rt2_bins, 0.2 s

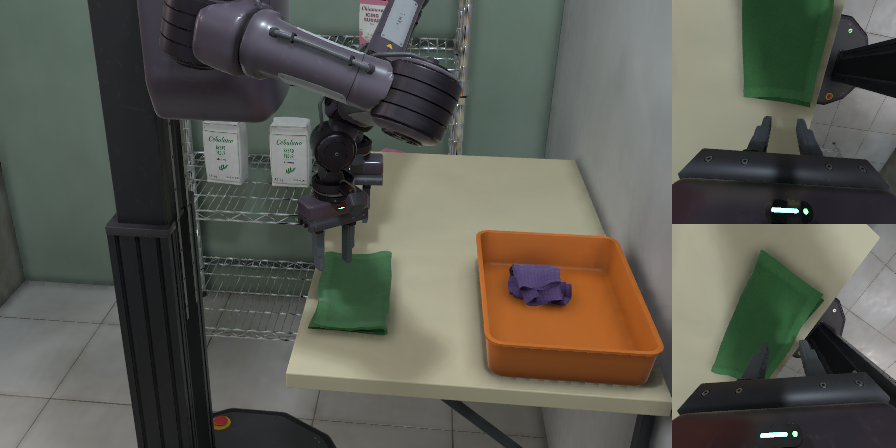R 226 -53 868, 0 0 -100, -80 -60 0, 43. L 241 125 865, 0 0 -100, -100 -7 0, 35. Base. Camera 371 -1217 1531, -11 89 -45, 99 12 0

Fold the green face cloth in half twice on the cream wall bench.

0 137 161 134 128 128 189 143 153 147 134 128 128 128 167 128 128 128
